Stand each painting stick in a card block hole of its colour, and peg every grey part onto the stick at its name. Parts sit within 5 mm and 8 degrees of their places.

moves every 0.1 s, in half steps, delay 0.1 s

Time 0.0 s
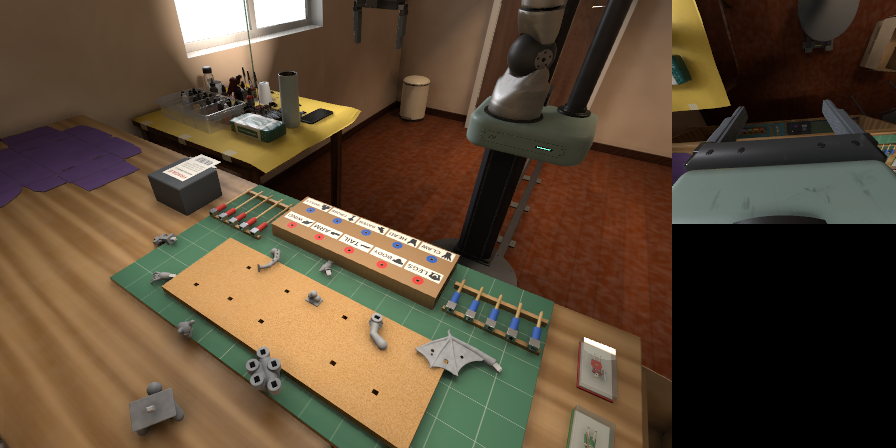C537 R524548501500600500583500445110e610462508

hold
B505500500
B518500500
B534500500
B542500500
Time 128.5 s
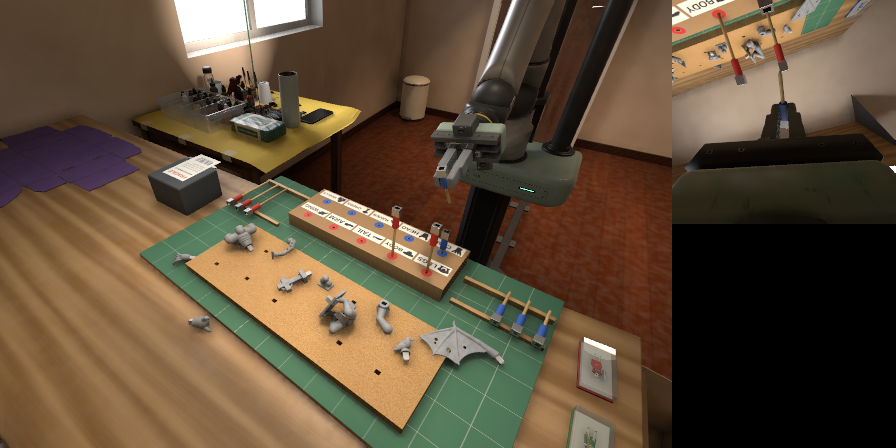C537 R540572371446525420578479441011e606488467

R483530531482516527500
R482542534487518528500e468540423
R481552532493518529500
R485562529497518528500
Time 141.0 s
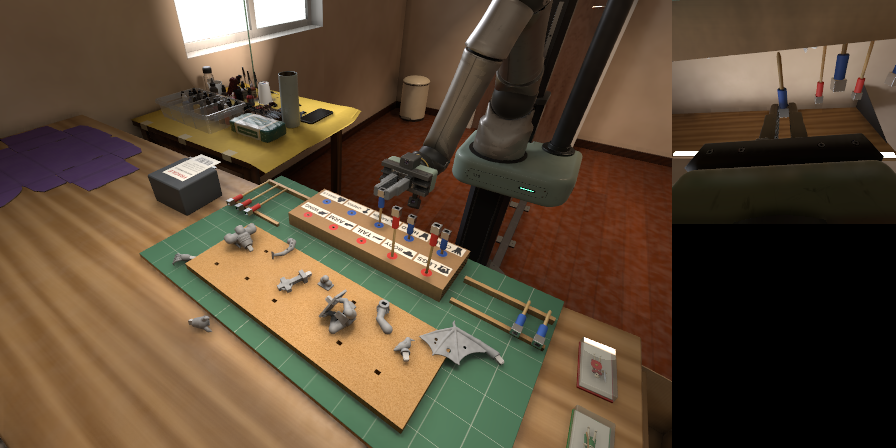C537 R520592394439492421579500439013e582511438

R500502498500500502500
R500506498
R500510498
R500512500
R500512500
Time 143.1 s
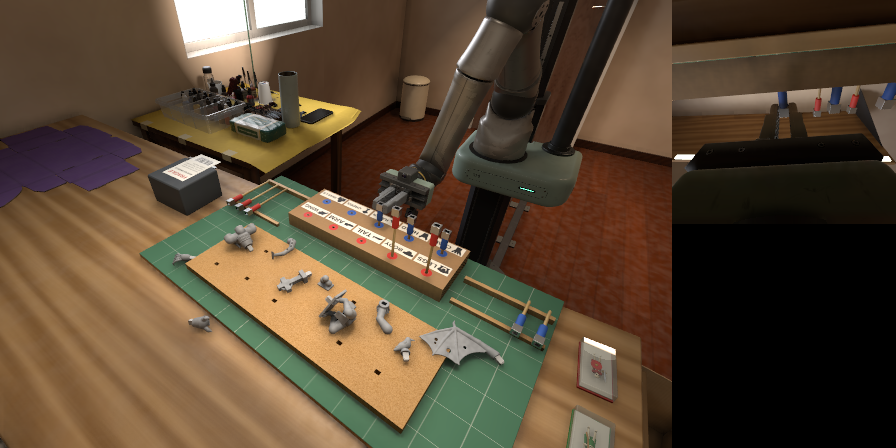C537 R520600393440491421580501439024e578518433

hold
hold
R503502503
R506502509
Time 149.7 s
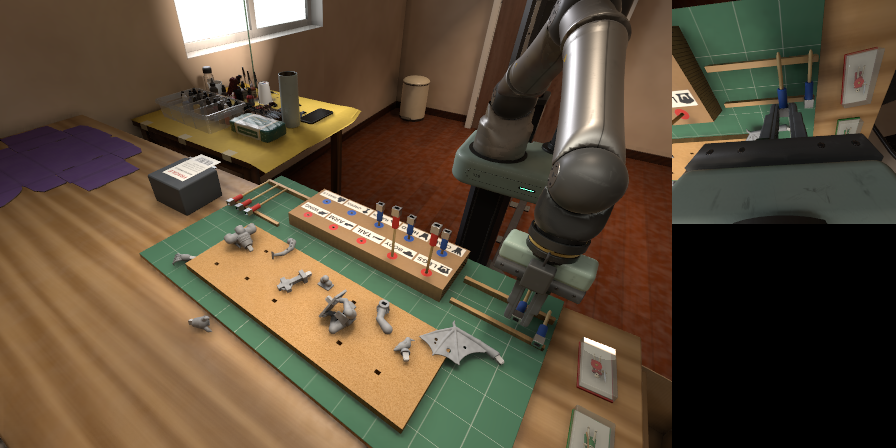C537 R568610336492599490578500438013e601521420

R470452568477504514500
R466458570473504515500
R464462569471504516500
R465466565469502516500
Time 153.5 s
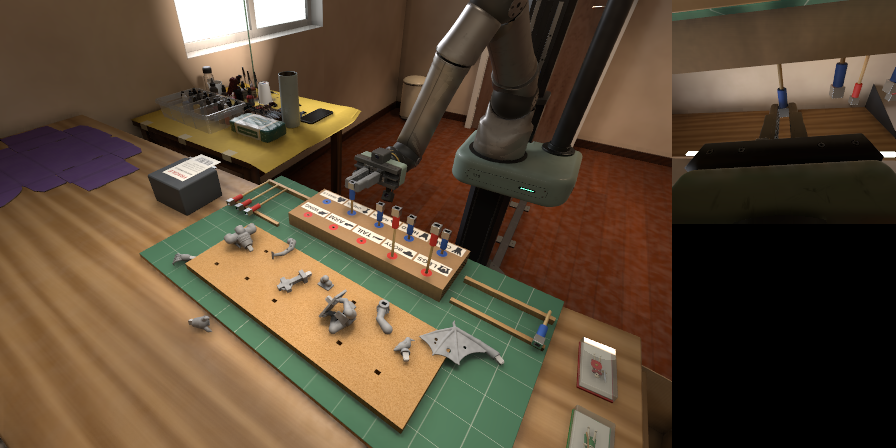C537 R506595404439491421579500439013e572515441

R500512500
R500512500
R500510500
R500510500
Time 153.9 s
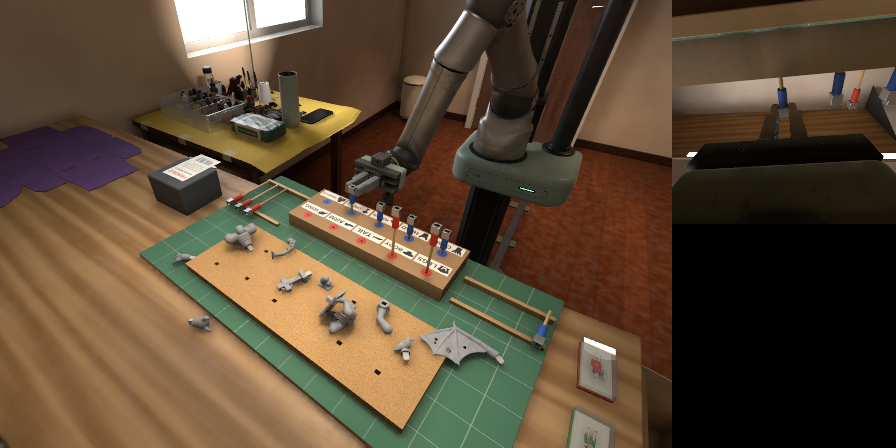C537 R506597404439491421579500439013e570517440

R500512500
R500512500
R500510500
R502508500
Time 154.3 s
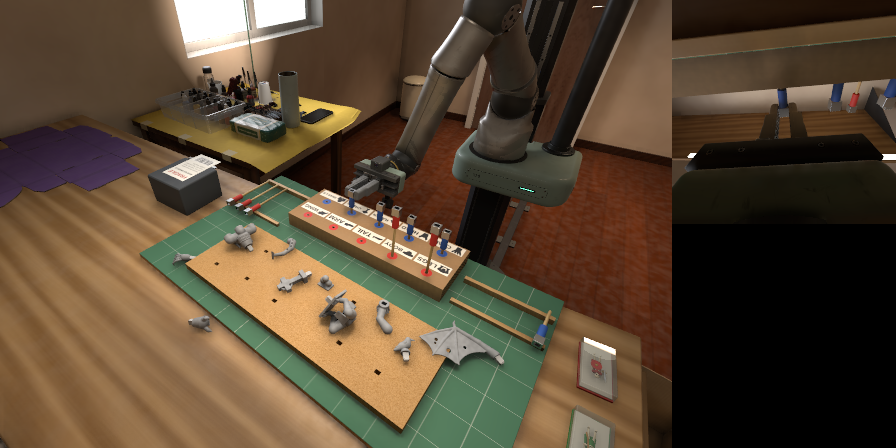C537 R506600404439491421579500439013e569519439

hold
hold
R500500500500500500512
hold
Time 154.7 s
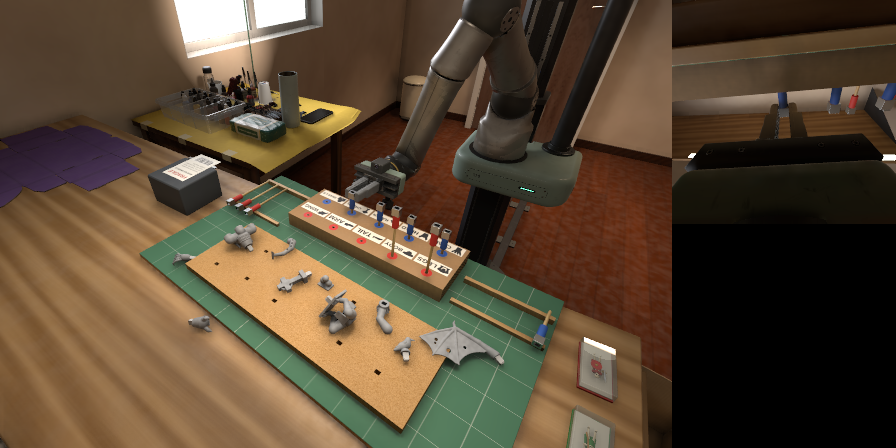C537 R506600404439491421579500439013e569520438

hold
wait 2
R503500503
R506500507
R512502515
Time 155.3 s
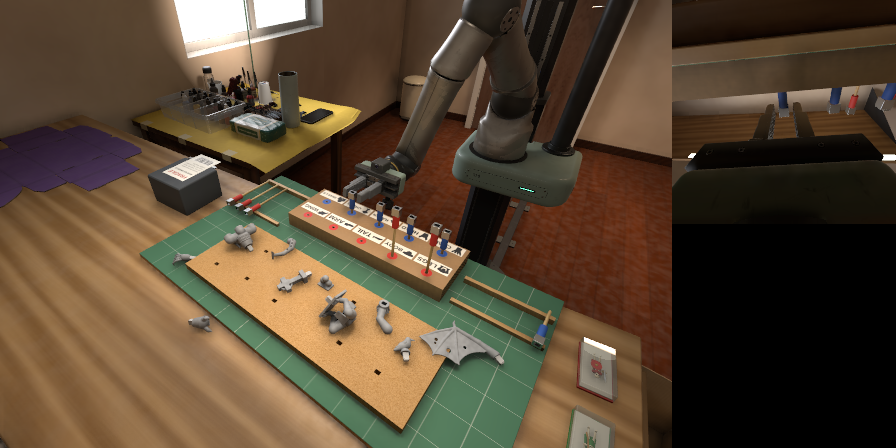C537 R506600404439491421579500439025e568520438

R519504524
R517502525
R513502517
R507502511
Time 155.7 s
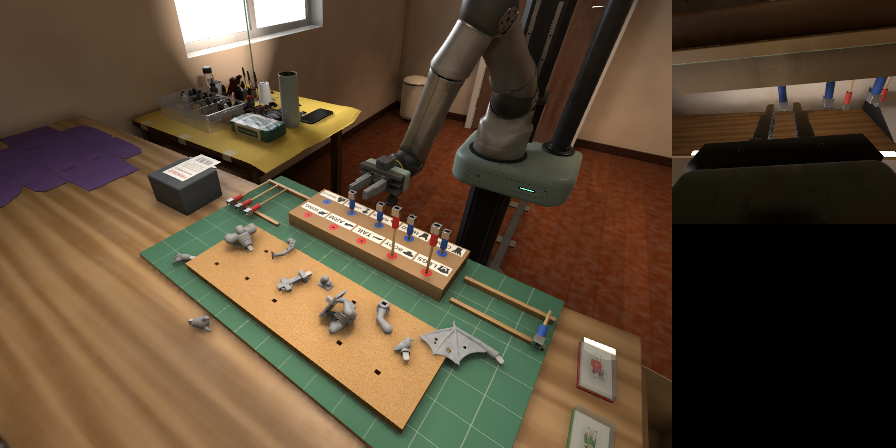C537 R510601409439491421579500439025e568520439

hold
hold
hold
R508490490503500495497
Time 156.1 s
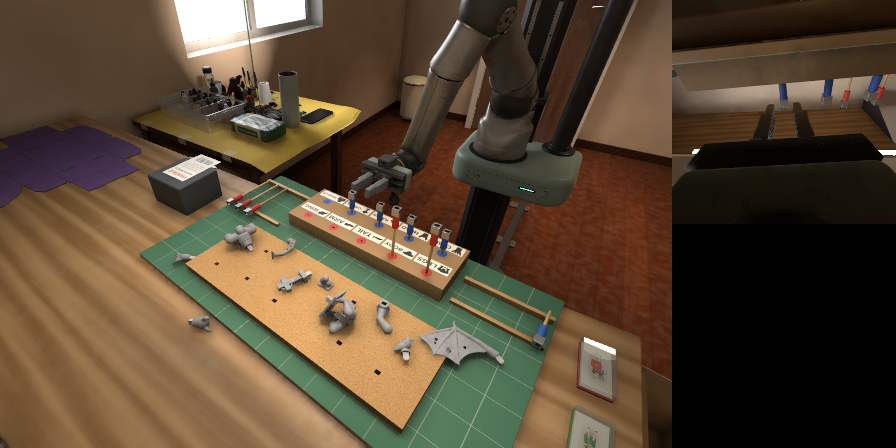C537 R511601410439491421579500439025e568520439

R515480478506500492500
R529464460509500485500
R541458442511500479500
R553454431514498476500
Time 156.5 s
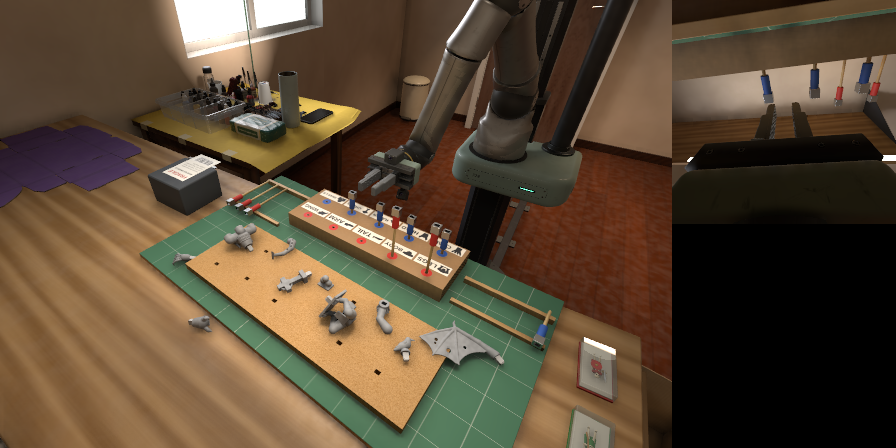C537 R515595403439500421579496439022e575512442

R556460426518498473500
R557466424520496472500
R561474423522494472500
R559482425526494473500
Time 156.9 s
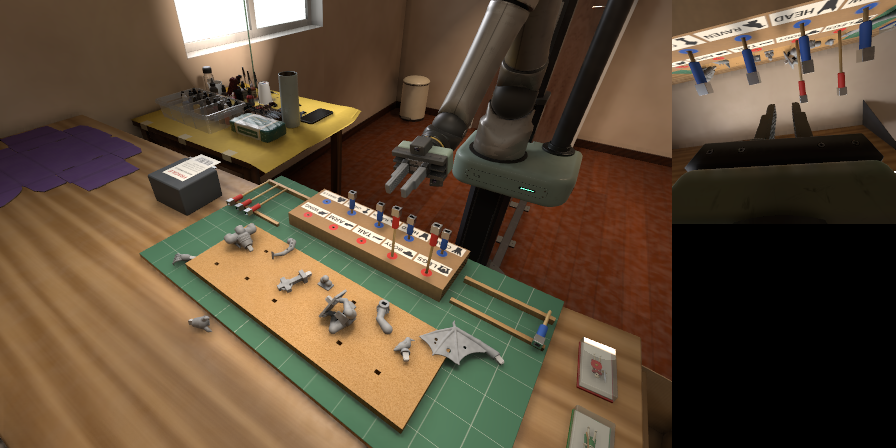C537 R527587387443522421579488440022e595495454

R560488427529496474500
R557496430529496474500
R553502433529496476500
R550508438530496478500
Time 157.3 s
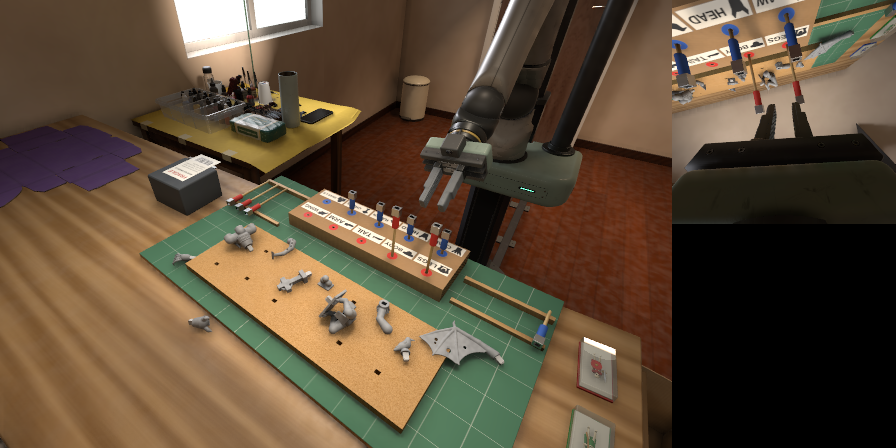C537 R540585371452548426578485440022e605490462

R551512440530496478500
R549516442532496480500
R550518444532498481500
R549522448532498481500
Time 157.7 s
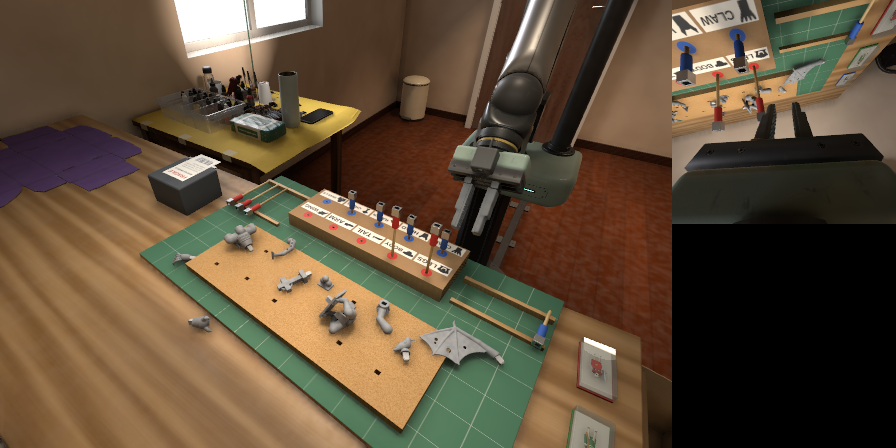C537 R551587357464571439578487438022e607491457

R547524449532498481500e487528450
R545528449532498481500e481534443
R545532451532498481500e486542436
R545536451532496481500e489552431
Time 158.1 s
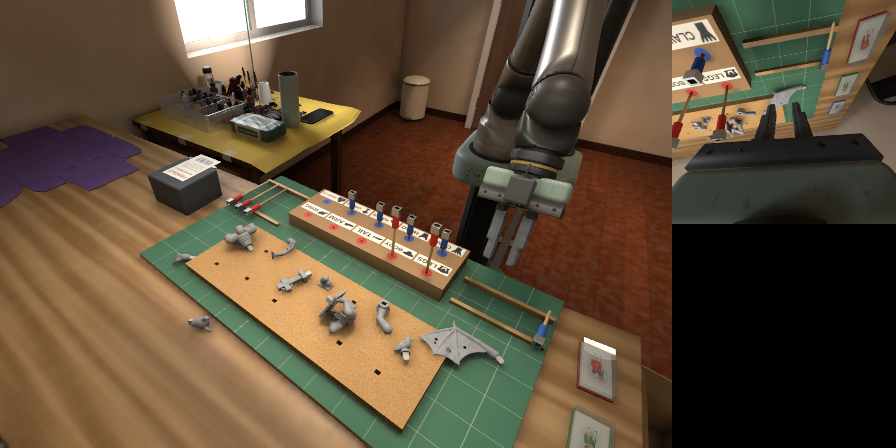C537 R561593345476588458577491437022e606497445

R545538451532496481500
R545542451531496482500
R542548454529496482500
R534550463523498486500
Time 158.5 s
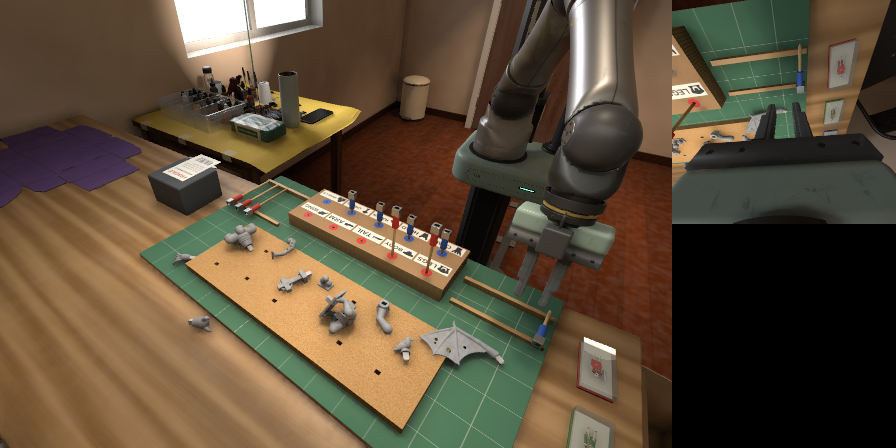C537 R571602335490598480578495437022e603511429

R524546473518498491500
R513532484509498496500
R504520493
R500508500500500498500
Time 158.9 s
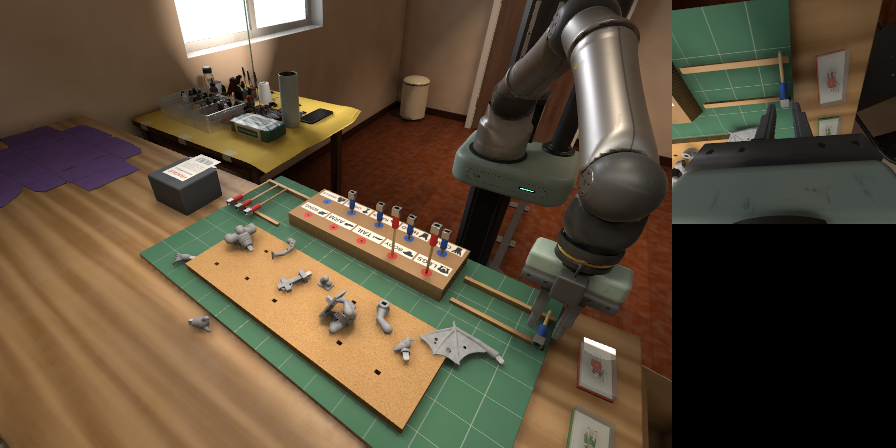C537 R576610329496600492578498438022e601525418

hold
hold
hold
R500506498502500501500
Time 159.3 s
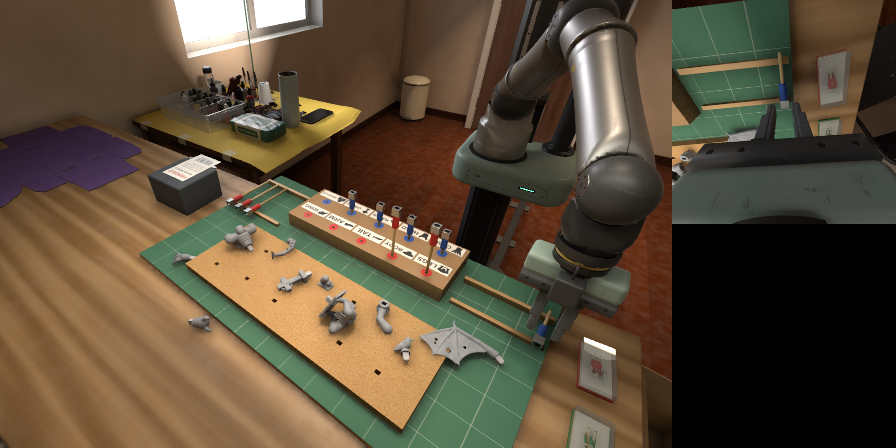C537 R576611329497600491578497438022e601525417

R500516498503500503500
R501524496503500505500
R499526496
R500522498500500502500
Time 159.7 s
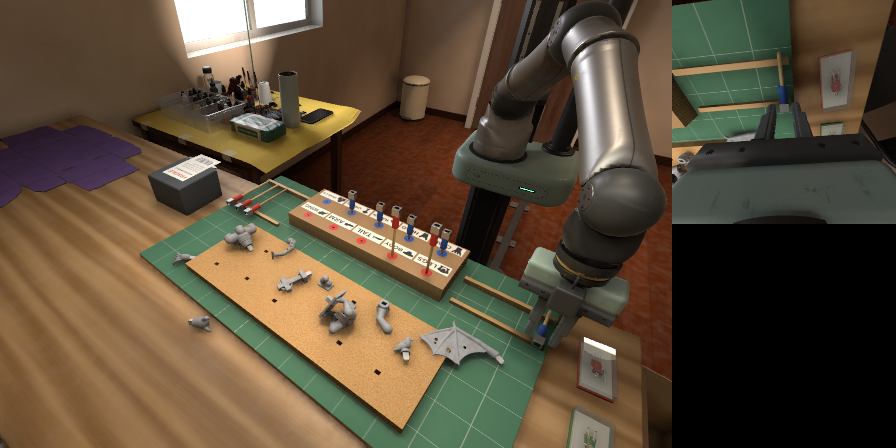C537 R576615329494600494578501438022e602527416

R498514500
hold
hold
hold
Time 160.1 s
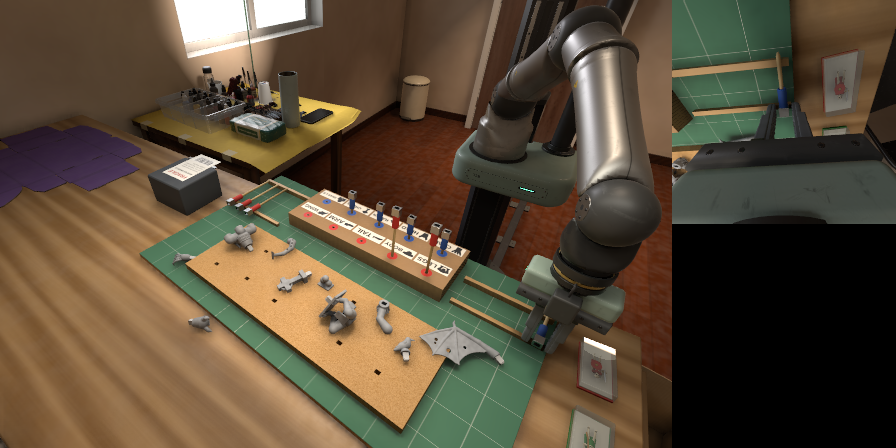C537 R575617329494600494578501438022e602529415

R500500500500500500478
hold
hold
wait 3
R500494500
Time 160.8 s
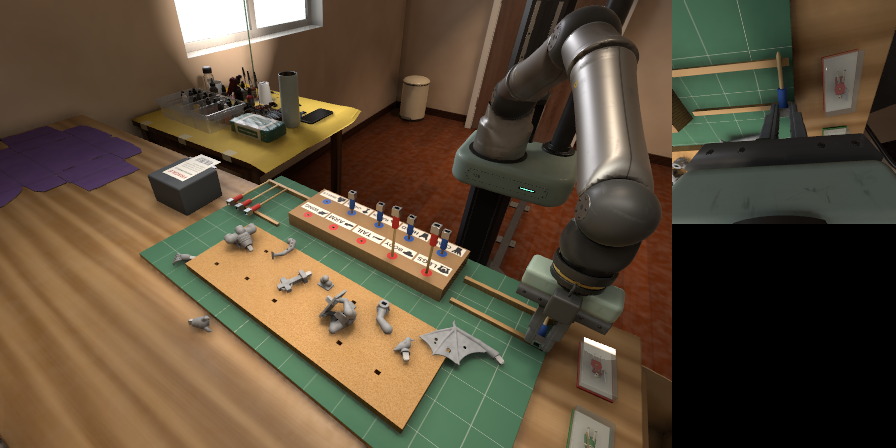C537 R575617329494600494578501438013e602529415

R500484500
R496468507499500502500
R490458519497500503500
R479452540489502507500
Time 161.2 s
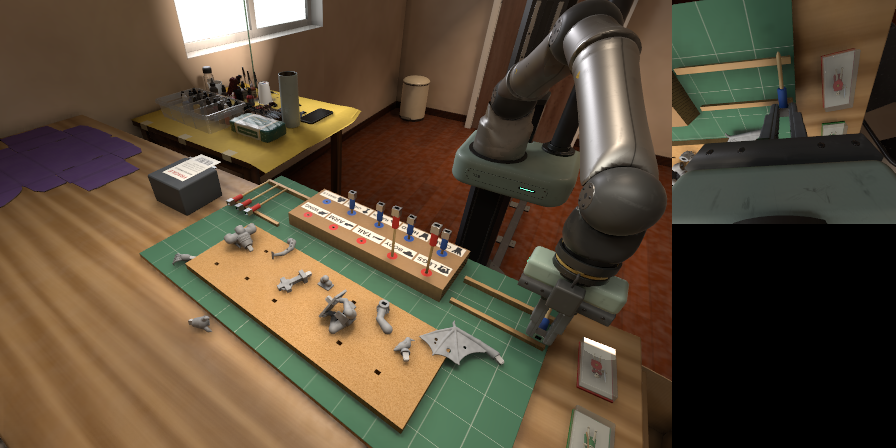C537 R575613330493599493578501438013e602527416

R468452560484502510500
R461454574481502513500
R454458578477504514500
R450462579473504515500
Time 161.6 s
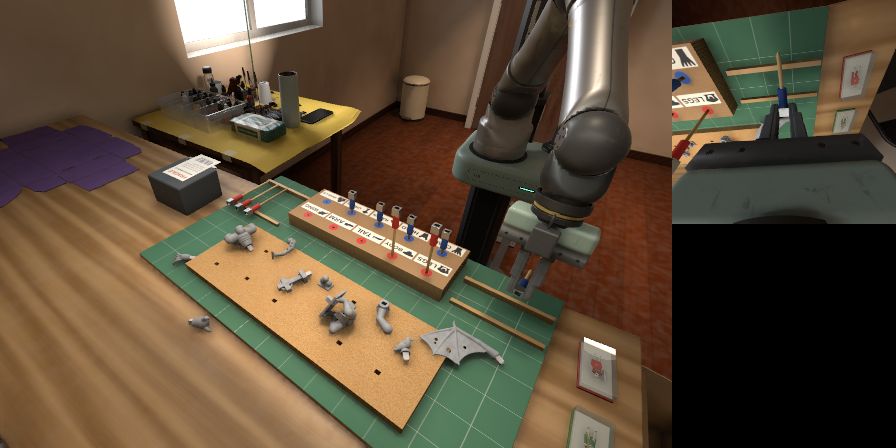C537 R567603343484597480577500436013e604510430

R450464579471504516500
R449468575469504518500
R450470570469504518500
R451472566469504516500
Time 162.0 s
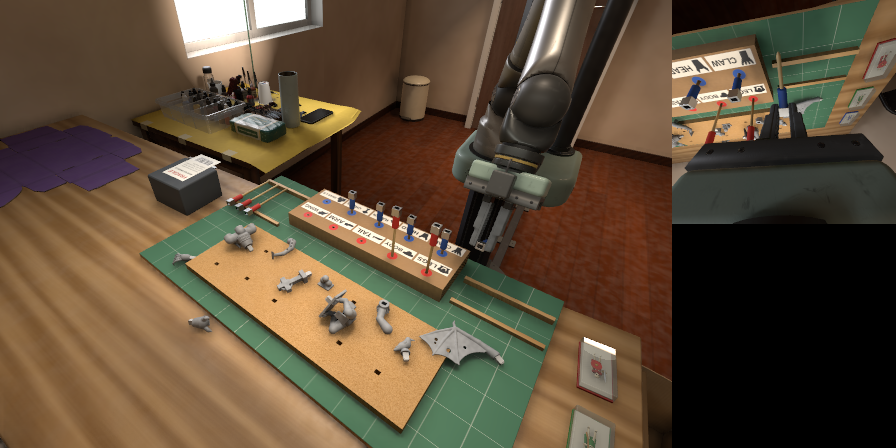C537 R556595360471587459576494435013e607495450

R450474564469504516500
R448476563469504518500
R447478559469506518500
R444482557469506518500
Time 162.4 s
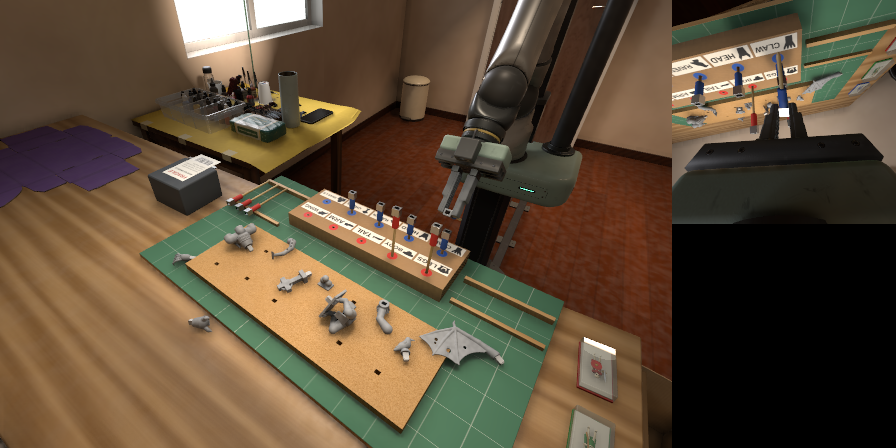C537 R545589375459570442575489435013e608489464

R441482558470506520500
R439484559470506522500
R437486559470506522500
R432488558473506523500
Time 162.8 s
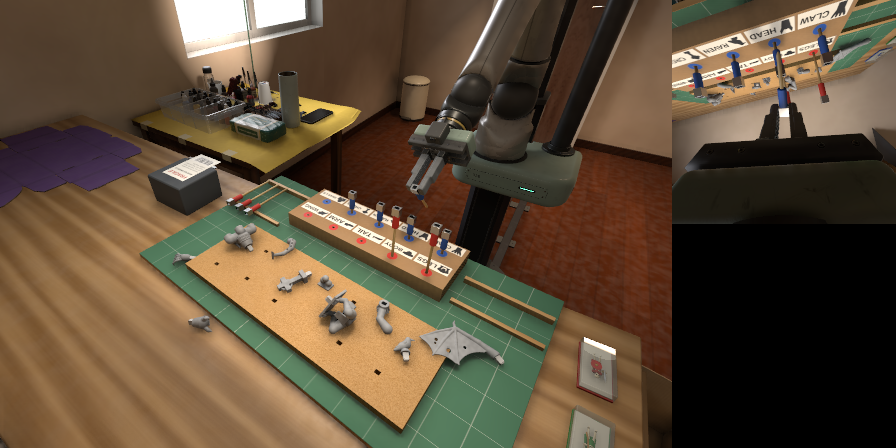C537 R532585388447548430574486434013e606487469

R428490557473506525500
R424496556476504527500
R419500556476502529500
R415502555479500530500
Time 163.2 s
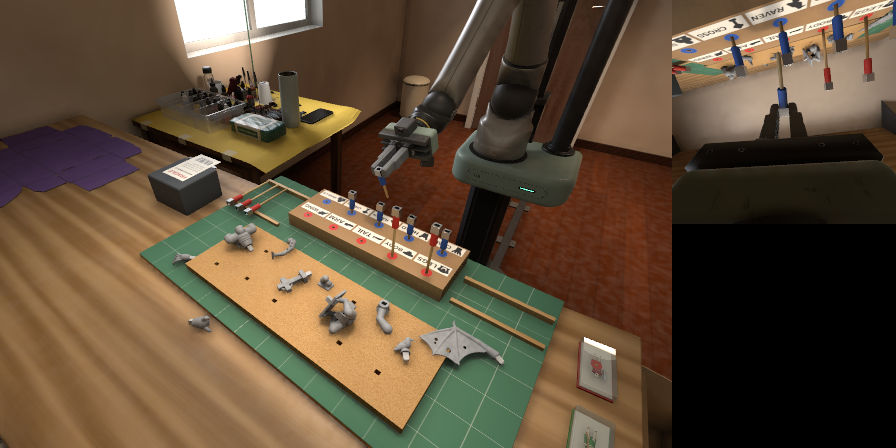C537 R516584401438524425574487434013e597491464

R414506551481498532500
R419512545483496529500
R429520539486494526500
R449526527491496521500
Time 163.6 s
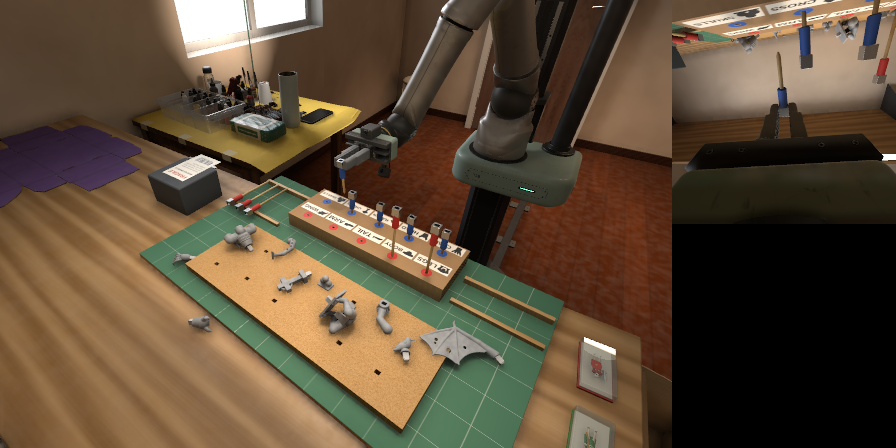C537 R498586412437499422578496437013e577503454

R469528516495498512500
R487522505497498505500
R496514501
hold
